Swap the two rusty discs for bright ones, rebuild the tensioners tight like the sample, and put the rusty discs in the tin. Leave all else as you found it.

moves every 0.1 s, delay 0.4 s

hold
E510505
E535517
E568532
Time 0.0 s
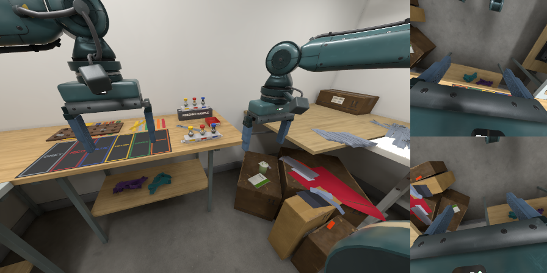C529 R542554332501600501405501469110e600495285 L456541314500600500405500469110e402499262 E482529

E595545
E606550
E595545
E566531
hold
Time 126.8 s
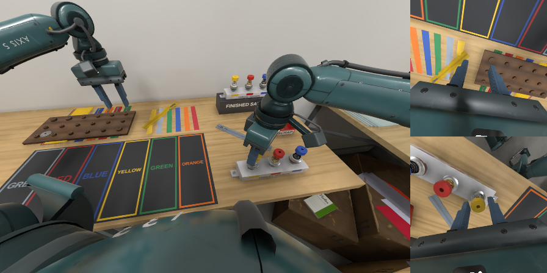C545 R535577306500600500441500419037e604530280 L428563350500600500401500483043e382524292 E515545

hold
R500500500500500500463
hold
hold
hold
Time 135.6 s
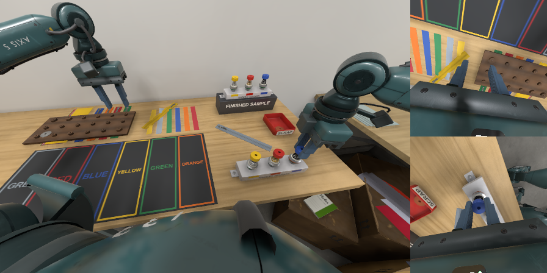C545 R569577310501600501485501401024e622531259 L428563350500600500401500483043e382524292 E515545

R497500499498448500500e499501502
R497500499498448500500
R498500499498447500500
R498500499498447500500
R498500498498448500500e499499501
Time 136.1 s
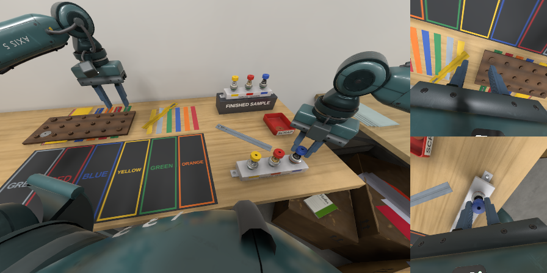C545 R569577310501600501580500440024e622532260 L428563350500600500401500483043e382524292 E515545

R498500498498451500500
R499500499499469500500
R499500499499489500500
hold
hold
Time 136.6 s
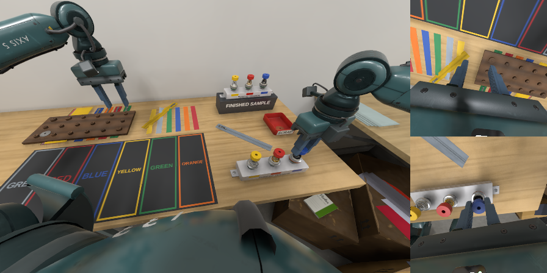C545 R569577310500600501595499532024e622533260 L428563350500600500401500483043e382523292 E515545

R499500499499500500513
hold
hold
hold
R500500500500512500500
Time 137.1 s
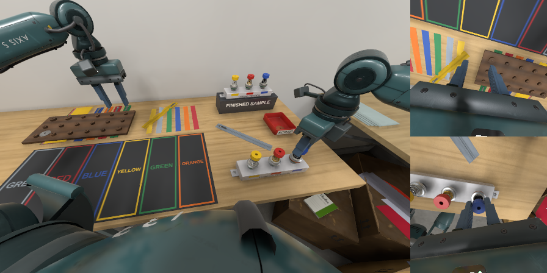C545 R569577310500600501587499549025e622533260 L428562350500600500401500483043e382523292 E515545

R500500500501533500500
R501500501501547500500
R501500501501552500500e500497500
R500500500500552500500
R500501499500552500500
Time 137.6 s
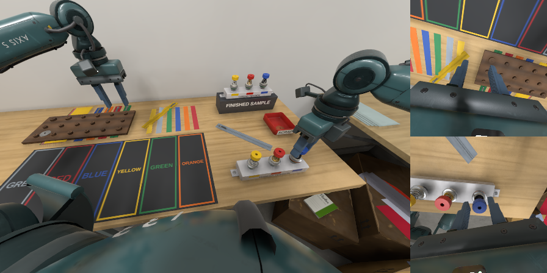C545 R569577310500600500593500537037e622533260 L428562350500600500401500483043e382523292 E515545

R500501500500552499500e500497500
R500500500501552499500
R500499500501552500500
R500500500501553500500e500496499
R500500500500553500500
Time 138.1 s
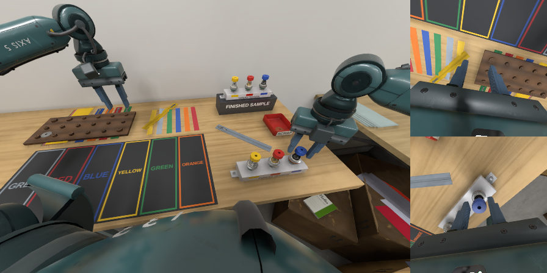C545 R569578310500600500588500453037e622534260 L428564350500600500401500483043e382524292 E515545

R500499500500552500500
R500499500500552500500e500495499
R500500500501552499500
R500500500501552499500
R500500500501552500500
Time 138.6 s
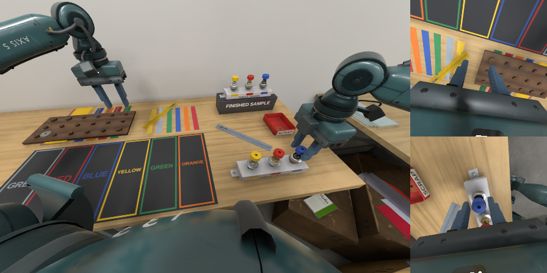C545 R569577310500600500500500400037e622531260 L428563350500600500402500483043e382524292 E515545

R500500500501552500500
R500500500500552500500e500494499
R500500500500552500500
R500500500501552500500
R500500500501552500500
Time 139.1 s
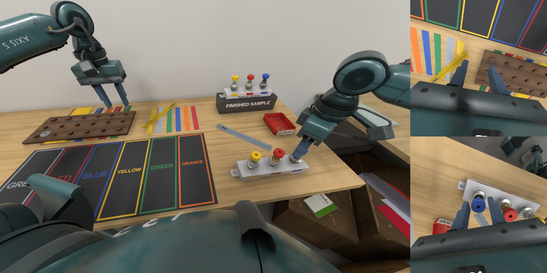C545 R569577310500600500417500444037e622529259 L428563350500600500401500483043e382524292 E515545

R500500500501552500500
R500500500500552500500e499495500
R500500499500553500500
R499500500501553499500
R500500500501552499500e499495500
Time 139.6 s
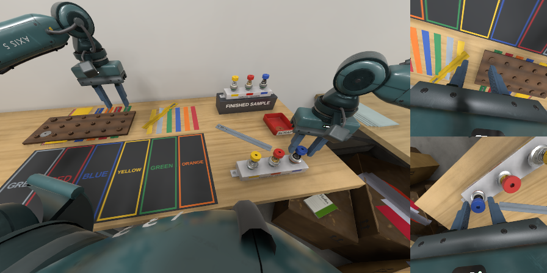C545 R569577310499600500408499538037e622528259 L428563350500600500401500483043e382524292 E515545

R500500500501552500500
R500500500501552500500
R500500500501540500500
R500500500500520500500
hold
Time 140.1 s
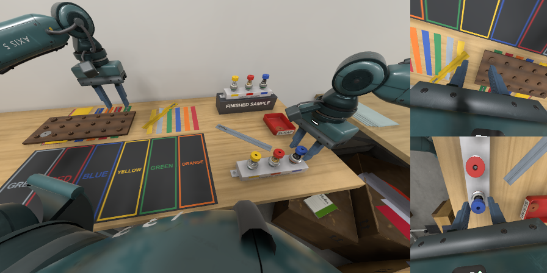C545 R569577310500600500481500598037e622526259 L428563350500600500401500483043e382524292 E515545

R500500500
R500500500500499500463
hold
hold
hold
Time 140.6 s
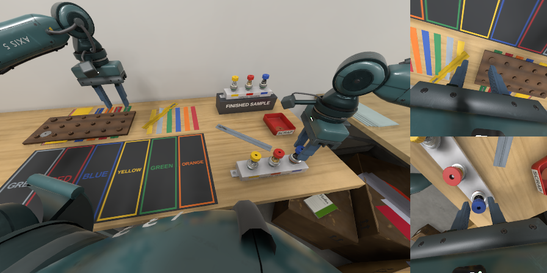C545 R569577310500600500528500596037e622525259 L428563350500600500401500483043e382524292 E515545

hold
hold
R500500500500488500500e500497499
R500500500500468500500
R500500500499453500500
R500500500499448500500
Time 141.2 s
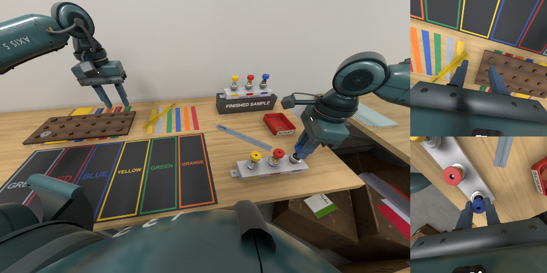C545 R569577310500600500527500596024e622525259 L428563350500600500401500483043e382524292 E515545

R500500500499448501500
R500500500499448500500e500500500
R500500501499448500500
R500500501498448500500
R499500501498448500500
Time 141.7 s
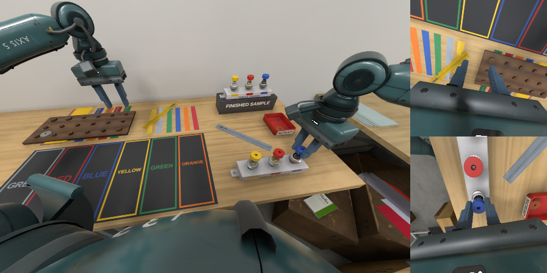C545 R569577310500600501466499594024e622526259 L428563350500600500401500483043e382524292 E515545

R499500501499448500500
R499500501499448500500e499501502
R499500501499447500500
R499500501499447500500
R499500501499448500500
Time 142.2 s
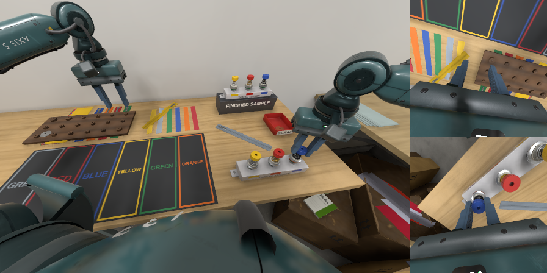C545 R569577310500600500403500525024e622528259 L428563350500600500401500483043e382524292 E515545

R498500501499448500500e499501502
R498500501499448501500
R498500501499447501500
R498500501499447501500
R498500501499448501500e499502502
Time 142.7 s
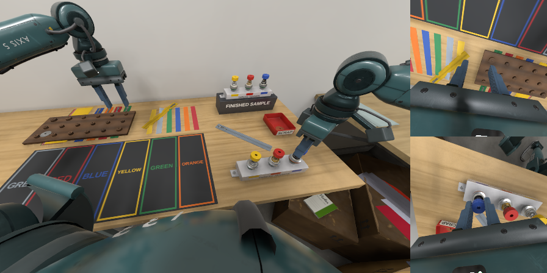C545 R569577310500600500425500433024e622530259 L428563350500600500401500483043e382524292 E515545

R498500501499448500500
R498500500499448500500
R498500500498447500500
R498500500498447500500e499501502
R498500500498448500500
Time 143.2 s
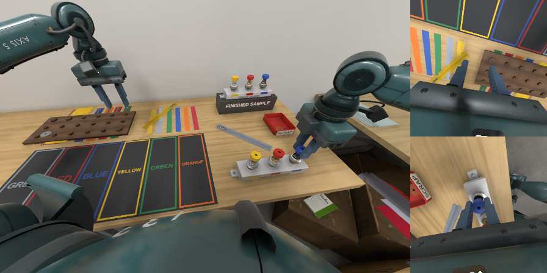C545 R569577310500600500514500401024e622531260 L428563350500600500401500483043e382524292 E515545

R498500500498448500500
R499500500498447500500e499500501
R499500500499447500500
R499500500499448500500
R499500500499460500500
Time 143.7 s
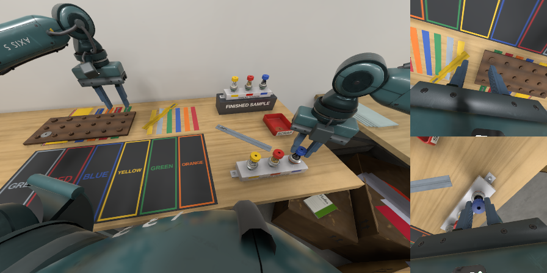C545 R569578310501600501590500456024e622533260 L428564350500600500401500483043e382524292 E515545

R499500500499480500500
hold
hold
R499500500500500500513
hold
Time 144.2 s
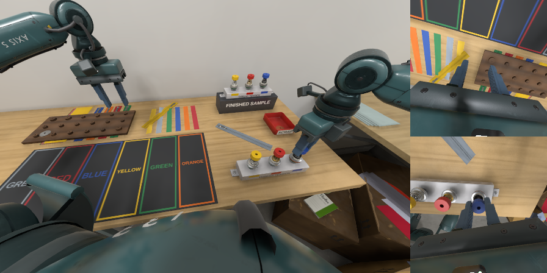C545 R569576310500600501589499545024e622533260 L428562350500600500402500483043e382523292 E515545

hold
R500500500499501500500
R501500500499504500500
R501500500500522500500
R500500500501542500500e500495499
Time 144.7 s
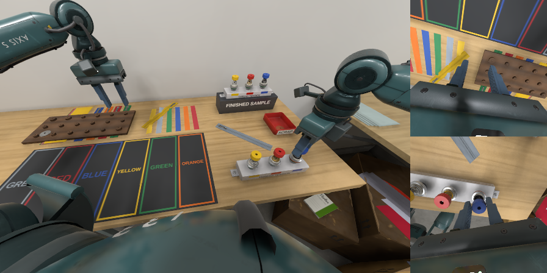C545 R569576310500600501587499550035e622533260 L428562350500600500401500483043e382523292 E515545

R500500500501550500500
R500500500500552499500
R500500500500552500500
R500500500501552500500
R500500500501552499500e501496499
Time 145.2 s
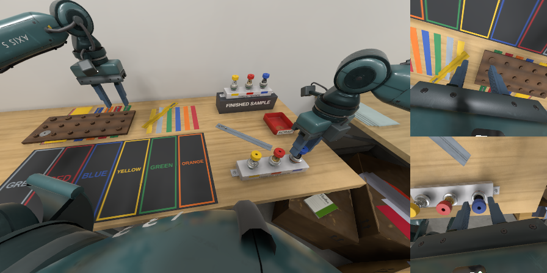C545 R569576310500600500598500519037e622532260 L428562350500600500401500483043e382523292 E515545

R500500500500552499500
R500500500500552500500
R500501499501553500500e501497498
R500500500501553500500
R500499500501552500500
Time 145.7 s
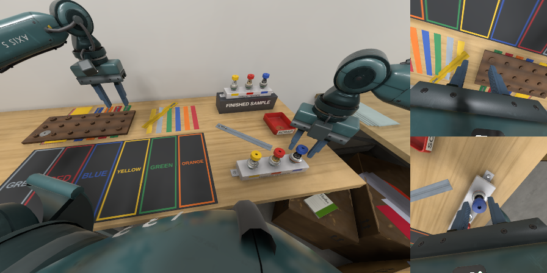C545 R569576310500600500577500437037e622531260 L428562350500600500401500483043e382523292 E515545

R500500500500552500500e500495499
R500500500500552499500
R500500500501552499500
R500500500501552500500
R500500500501552500500
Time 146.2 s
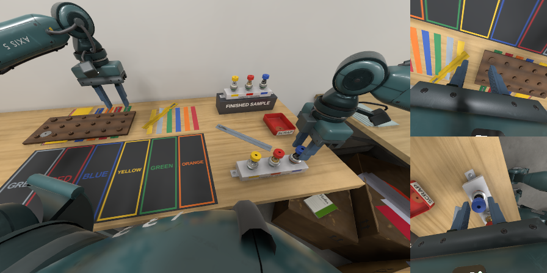C545 R569577310500600500480500402037e622531260 L428563350500600500401500483043e382524292 E515545

R500500500500552500500e500495499
R500500500500552500500
R500499500501552500500
R500500500501552499500
R500500500501552499500e500495499
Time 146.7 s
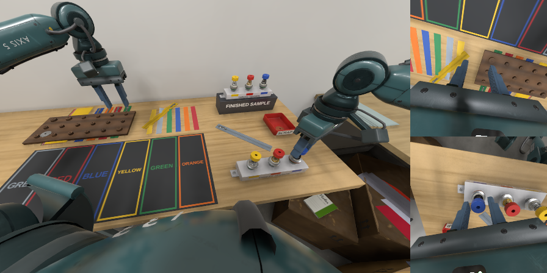C545 R569577310500600500408500462037e622529259 L428563350500600500401500483043e382524292 E515545

R500500500501552500500
R500500500501552500500
R500500500500553500500e500495499
R500500500501553500500
R500499500501552500500
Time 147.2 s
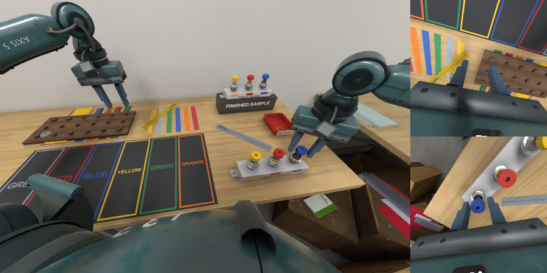C545 R569577310500600500417500555037e622527259 L428563350500600500401500483043e382524292 E515545

R500500499501548500500
R500500500500530500500
R500500500500511500500
hold
R500500500500500500463
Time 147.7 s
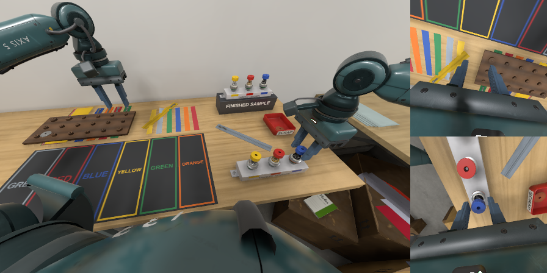C545 R569577310500600500500500600037e622525259 L428563350500600500401500483043e382524292 E515545

hold
hold
hold
R500500500500496500500
R500500500500478500500e500497499
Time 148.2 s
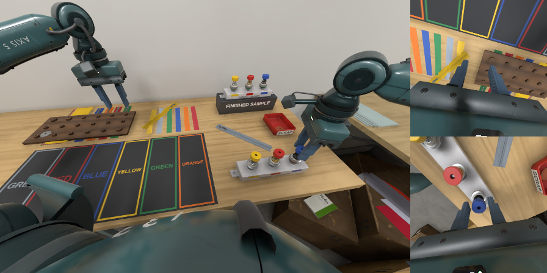C545 R569577310500600500527500596033e622525259 L428563350500600500401500483043e382524292 E515545

R500500500500459500500
R500500500499450500500
R500500500499448500500
R500500500499447500500
R500500500499448500500e500503501
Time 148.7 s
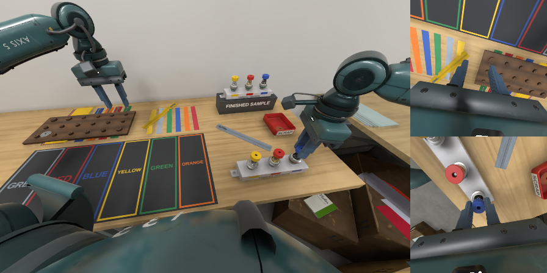C545 R569577310500600500514500599024e622525259 L428563350500600500401500483043e382524292 E515545

R500500501498448500500
R499500501498448500500
R499500501499448500500e499502502
R499500501499447500500
R499500501499447500500
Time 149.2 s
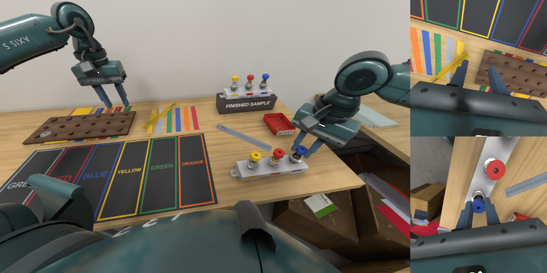C545 R569577310500600501426499568024e622527258 L428563350500600500401500483043e382524292 E515545

R499500501499448500500e499502502
R499500501499448500500
R499500501499447500500
R499500501499448500500
R498500501499448500500e499501502
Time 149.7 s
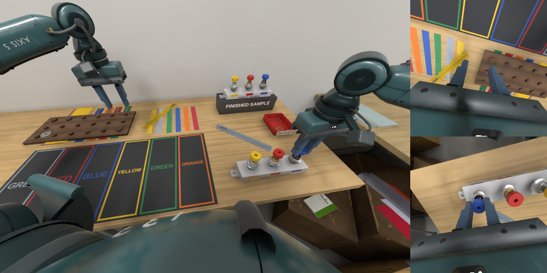C545 R569577310500600500403500476024e622529259 L428563350500600500401500483043e382524292 E515545

R498500501499448500500
R498500501499447500500
R498500501498447501500
R498500501498448501500e499502502
R498500500499448501500
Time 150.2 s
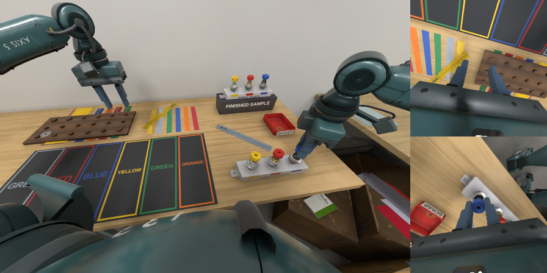C545 R569577310500600500466500406024e622531260 L428563350500600500401500483043e382524292 E515545

R498500500499448500500
R498500500499447500500e499499501
R498500500498447500500
R499500500498448500500
R499500500499448500500
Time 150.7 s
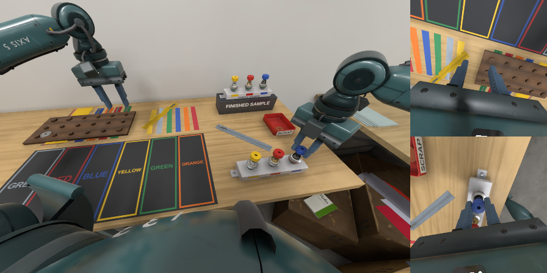C545 R569577310500600500559500419024e622532260 L428563350500600500401500483043e382524292 E515545

R499500500499448500500
R499500500499451500500e499499501
R499500500499469500500
R499500500499489500500
hold
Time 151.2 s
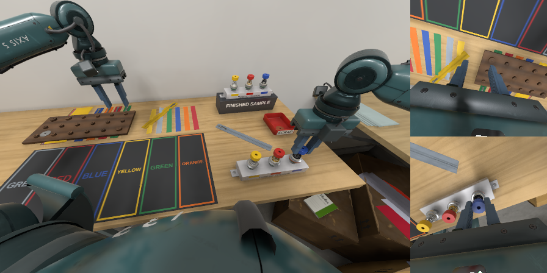C545 R569576310500600501600499504024e622533260 L428563350500600500401500483043e382524292 E515545

hold
R499500500500500500513
hold
hold
hold
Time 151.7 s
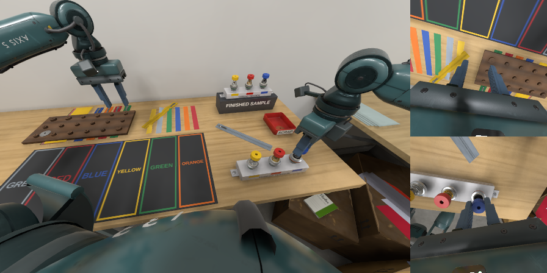C545 R569576310500600501587499549024e622533260 L428562350500600500401500483043e382524292 E515545

R501501500499512500500
R501500500500533500500
R500500500501547500500
R500500500501552500500
R500500500500553500500e500496500
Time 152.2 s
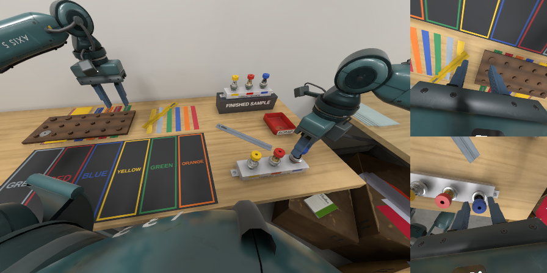C545 R569576310500600501587499549037e622533260 L428562350500600500401500483043e382524292 E515545

R500500500500552499500
R500500500501552499500
R500501500501552500500
R500500500501552500500e500495499
R500499500500552500500
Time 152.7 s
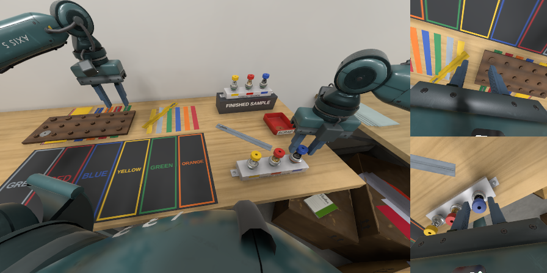C545 R569577310500600500596500471037e622533260 L428563350500600500401500483043e382524292 E515545

R500499500500552500500
R500500500501552500500
R500500500501553500500e500496499
R500500500500552500500
R500500500500552500500
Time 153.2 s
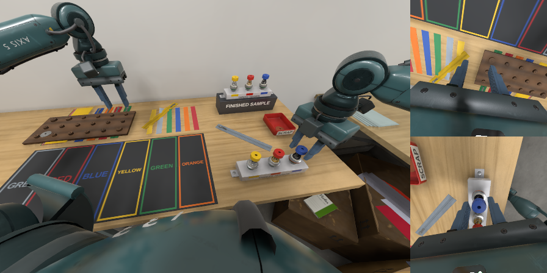C545 R569577310500600500529500404037e622531260 L428563350500600500401500483043e382524292 E515545

R500500500500552499500
R500500500501552499500e500495499
R500500500501552500500
R500500500501553500500
R500500500500553500500e500495499
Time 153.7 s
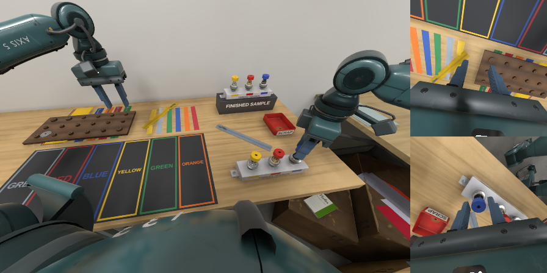C545 R569577310500600500437499423037e622530260 L428563350500600500401500483043e382524292 E515545

R500500500500552500500
R500500499501552500500
R500500500501552499500
R500500500501552499500e499495500
R499500500501552500500
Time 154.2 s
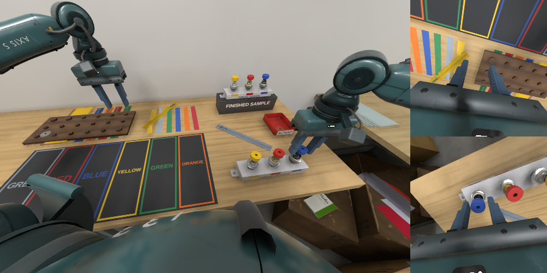C545 R569577310500600500401500510037e622528259 L428563350500600500401500483043e382524292 E515545

R500500500501552500500
R500500500501552500500
R500500500501552500500e500493498
R500500500500540500500
R500499500500520500500
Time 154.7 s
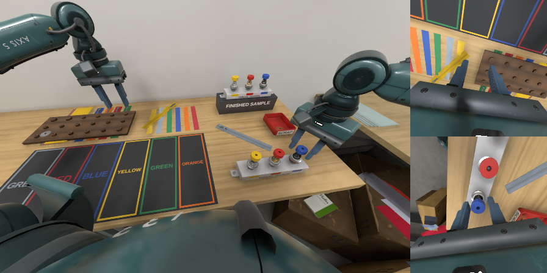C545 R569577310500600500453500588037e622526259 L428563350500600500401500483043e382524292 E515545

hold
hold
R500500500500499500463
hold
R500501500500500500500
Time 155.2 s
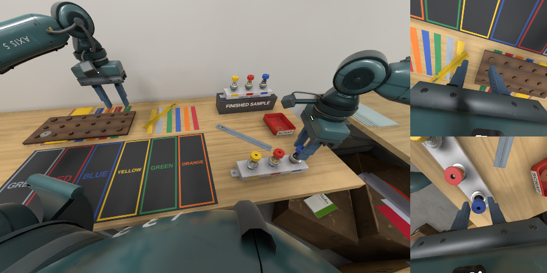C545 R569577310500600500527500596037e621524259 L428563350500600500401500483043e382524292 E515545

hold
hold
hold
hold
hold
